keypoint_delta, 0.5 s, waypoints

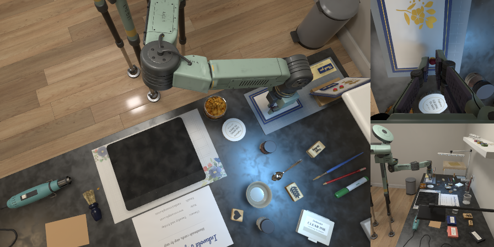R 313 825 264, 9 99 -8, 41 -11 -91, 11. Base. Camera 886, -1 97 24, 100 1 0

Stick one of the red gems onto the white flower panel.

R509527487481499514477506522 B500500500
